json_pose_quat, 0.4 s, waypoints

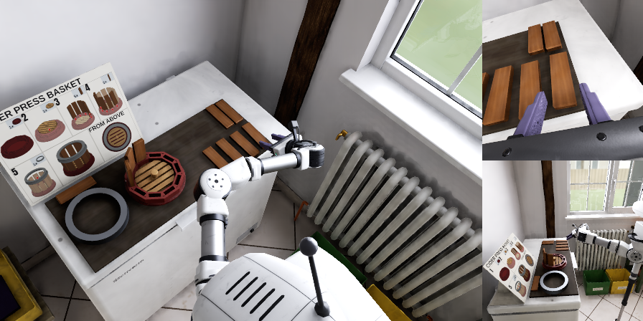R 702 -519 55, 83 6 -55, 8 -100 1, 48. Base. Camera 109 158 1167, 42 -40 -82, -57 -82 11
{"arm": {"position": [0.702, -0.519, 0.055], "rotation": [0.017, -0.879, -0.038, -0.476], "gripper": 0.048}, "base": [0.000, 0.000, 0.000]}

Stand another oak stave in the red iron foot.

{"arm": {"position": [0.711, -0.516, 0.031], "rotation": [0.018, -0.877, -0.033, -0.478]}}
